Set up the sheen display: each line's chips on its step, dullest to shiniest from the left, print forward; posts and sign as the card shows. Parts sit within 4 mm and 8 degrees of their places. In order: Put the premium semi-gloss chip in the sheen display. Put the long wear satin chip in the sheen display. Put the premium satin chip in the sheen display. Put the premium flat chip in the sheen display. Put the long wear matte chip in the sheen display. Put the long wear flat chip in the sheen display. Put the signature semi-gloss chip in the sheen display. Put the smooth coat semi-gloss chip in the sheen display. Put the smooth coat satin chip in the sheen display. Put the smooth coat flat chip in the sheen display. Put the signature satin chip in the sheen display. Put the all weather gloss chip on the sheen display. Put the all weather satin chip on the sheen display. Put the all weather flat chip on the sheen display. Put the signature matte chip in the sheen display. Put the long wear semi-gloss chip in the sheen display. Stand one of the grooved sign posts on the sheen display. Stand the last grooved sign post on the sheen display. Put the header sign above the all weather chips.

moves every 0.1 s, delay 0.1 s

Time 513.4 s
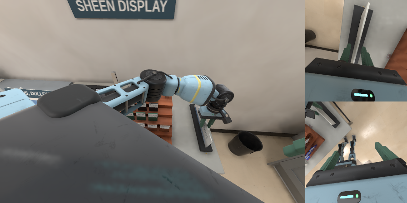C548 R587564261500600500584500445110e629530200 L569630323499598483400500505024e494561327 E533547

hold
hold
hold
L500498500
L500487500
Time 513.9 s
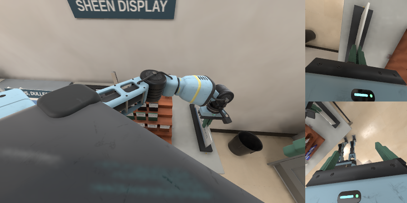C548 R587564261500600500584500445110e629530200 L569630323499598483400500505004e494561326 E533547

L500474501
L499459501e496474508
L498448501500499500500
L497441502500498500500
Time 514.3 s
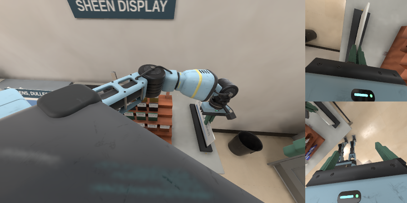C548 R587564261500600500584500445110e629530200 L569619323499598483400500505004e493555328 E533547

L495440503499497500500
L492440505500495500500
L489441506500494501500
L486441508500491501500
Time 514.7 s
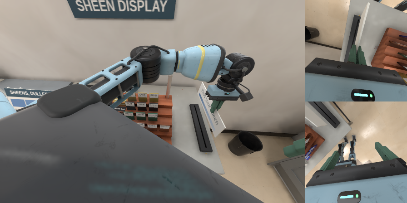C548 R587564261500600500584500445110e629530200 L567597324500598482400501502004e489541332 E533547

L483443510500489500500
L477446513500486500500
L472448516500483501500
L466455520501480501500
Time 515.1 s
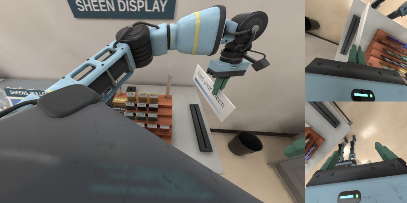C548 R587564261500600500584500445110e629530200 L558568329503599483401500484004e481528335 E533547

L461463522501477501500e461478510
L458472524500475501500e456483510
L457481524500475501500
L456488525501474501500
